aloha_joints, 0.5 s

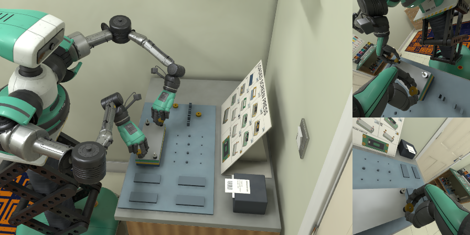R joints 96 23 -98 121 57 -110 135, 421 -34 82, 0 2 -100, 77 -64 -1, 18, tips 14 29 124, 24 62 125, 6 63 125, -10 43 56, -22 42 51. L joints 106 49 -109 91 132 -72 -89, 478 153 82, 1 0 -100, 49 87 0, 18, tips 15 -27 124, 24 -59 126, 6 -60 125, -10 -43 56, -22 -41 51. Torso joints 220. Base. Camera 680 -966 1080, -9 75 -66, 99 10 -2
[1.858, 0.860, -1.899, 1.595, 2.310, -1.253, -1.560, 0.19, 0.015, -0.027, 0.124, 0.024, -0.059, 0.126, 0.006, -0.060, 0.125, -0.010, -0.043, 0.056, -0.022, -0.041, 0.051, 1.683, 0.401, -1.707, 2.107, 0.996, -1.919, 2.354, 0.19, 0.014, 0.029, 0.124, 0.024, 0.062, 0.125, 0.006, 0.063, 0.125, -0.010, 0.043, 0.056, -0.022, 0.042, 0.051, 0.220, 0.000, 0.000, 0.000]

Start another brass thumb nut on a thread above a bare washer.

[1.821, 0.608, -1.883, 1.354, 2.256, -1.661, -2.114, 0.03, 0.014, -0.035, 0.122, 0.023, -0.049, 0.123, 0.006, -0.052, 0.122, -0.010, -0.043, 0.056, -0.021, -0.041, 0.051, 1.864, 0.196, -1.857, 1.794, 1.524, -1.917, 2.960, 0.03, 0.016, 0.040, 0.121, 0.023, 0.056, 0.124, 0.006, 0.057, 0.123, -0.011, 0.042, 0.056, -0.022, 0.042, 0.051, 0.220, 0.000, 0.000, 0.000]
